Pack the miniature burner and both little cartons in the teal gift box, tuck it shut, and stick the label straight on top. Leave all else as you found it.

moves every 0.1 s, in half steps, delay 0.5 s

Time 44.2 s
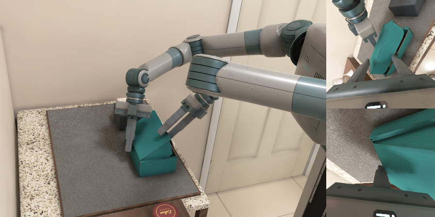C531 R484711516494585447599500489000e547644613 L515693521434572478543560567085e537604466

L500496498500500502467
hold
hold
hold
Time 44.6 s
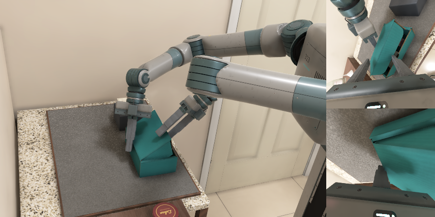C531 R484711517494585447599500489000e547644613 L514694521433571478542561567085e537604465

L502500498
L508510501
L518522505e502538504
L527532508e504560506
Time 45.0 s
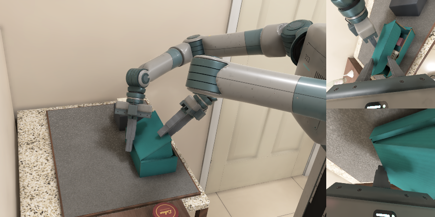C531 R484711517494585447599500489000e547644613 L514694521433571478542561567052e537604465

L533536510500500500500e505564508
L531544510
L526550508
L518556503
R502496498 L514554501e509526519
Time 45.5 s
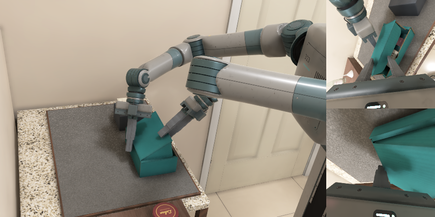C531 R484711517494585447599500489000e547644613 L515695521433571478542561567053e538606466

R498488500500502500500 L506538498
R498486500
L504496500
L504496498
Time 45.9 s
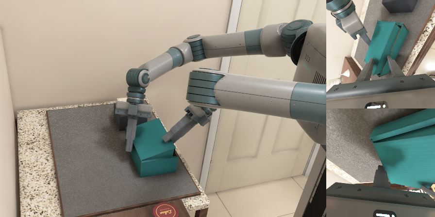C531 R485711517494585447599500489000e547644613 L519702523432570478542562567051e539615468

hold
hold
R490472501498506500500 L504472500502498500500e495498486
R475448508496514502500 L508446501504496500500e493488483
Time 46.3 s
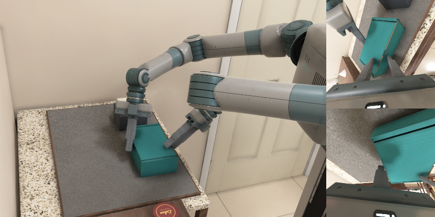C531 R484710517494585447599500488000e547644614 L520708523433570477542562567052e540618470

R456434533492532501500 L506434496516486499500
R442438558486548501500 L503436490528474498500
R432446581480560503500 L497442486538462495500
R427454597476564502500 L493444481543454493500
